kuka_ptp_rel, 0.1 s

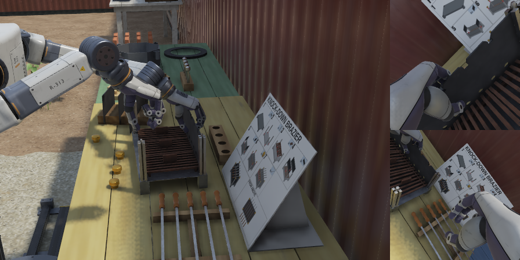R joints 80 81 -59 109 94 -74 2, 500 -379 293, 0 0 -100, 90 43 0, 24, tips 15 27 124, 24 66 125, 6 66 125, -10 40 66, -21 39 60. L joints 69 15 -74 85 31 -73 57, 656 -24 122, 14 0 -99, -97 20 -14, 21, tips 15 -29 124, 21 -65 125, 4 -65 126, -12 -65 122, -28 -67 109. Torso joints 654. Base. Camera 501 -1454 732, 11 91 -39, 99 -12 -2

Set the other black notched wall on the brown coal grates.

L: PTP_REL {A1 0.51, A2 0.06, A3 0.41, A4 0.37, A5 0.51, A6 -0.69, A7 -0.26}
